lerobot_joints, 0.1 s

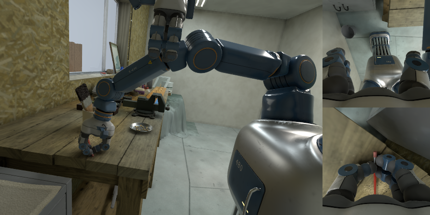R joints -22 86 -49 53 -131 -45 131, 663 -77 16, 21 13 -97, 83 51 24, 0, tips 0 -11 108, 15 9 112, -16 9 111. L joints -25 24 -2 95 -19 70 122, 444 59 356, 0 0 -100, 0 -100 0, 115, tips 0 72 116, 15 -71 117, -15 -71 117. Torso joints 317. Camera 422 424 325, 4 -97 -24, -99 -7 13
{"right_j1.pos": -21.7, "right_j2.pos": 86.5, "right_j3.pos": -48.5, "right_j4.pos": 53.3, "right_j5.pos": -130.6, "right_j6.pos": -45.0, "right_j7.pos": 130.6, "right_grip.pos": 0, "right_thumb_x.pos": 0.0, "right_thumb_y.pos": -10.8, "right_thumb_z.pos": 108.0, "right_index_x.pos": 14.9, "right_index_y.pos": 8.8, "right_index_z.pos": 111.7, "right_middle_x.pos": -15.6, "right_middle_y.pos": 9.1, "right_middle_z.pos": 111.3, "left_j1.pos": -25.4, "left_j2.pos": 23.9, "left_j3.pos": -1.6, "left_j4.pos": 95.5, "left_j5.pos": -18.8, "left_j6.pos": 70.0, "left_j7.pos": 121.9, "left_grip.pos": 100, "left_thumb_x.pos": 0.0, "left_thumb_y.pos": 72.0, "left_thumb_z.pos": 115.6, "left_index_x.pos": 15.2, "left_index_y.pos": -70.7, "left_index_z.pos": 117.3, "left_middle_x.pos": -15.2, "left_middle_y.pos": -70.7, "left_middle_z.pos": 117.3, "t1.pos": 316.5}

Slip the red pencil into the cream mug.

{"right_j1.pos": -21.9, "right_j2.pos": 86.2, "right_j3.pos": -48.6, "right_j4.pos": 53.5, "right_j5.pos": -130.6, "right_j6.pos": -45.2, "right_j7.pos": 130.6, "right_grip.pos": 0, "right_thumb_x.pos": 0.0, "right_thumb_y.pos": -9.4, "right_thumb_z.pos": 106.1, "right_index_x.pos": 14.9, "right_index_y.pos": 5.8, "right_index_z.pos": 109.7, "right_middle_x.pos": -15.6, "right_middle_y.pos": 7.1, "right_middle_z.pos": 110.0, "left_j1.pos": -25.4, "left_j2.pos": 23.9, "left_j3.pos": -1.6, "left_j4.pos": 95.5, "left_j5.pos": -18.8, "left_j6.pos": 70.0, "left_j7.pos": 121.9, "left_grip.pos": 100, "left_thumb_x.pos": 0.0, "left_thumb_y.pos": 72.0, "left_thumb_z.pos": 115.6, "left_index_x.pos": 15.2, "left_index_y.pos": -70.7, "left_index_z.pos": 117.3, "left_middle_x.pos": -15.2, "left_middle_y.pos": -70.7, "left_middle_z.pos": 117.3, "t1.pos": 316.5}
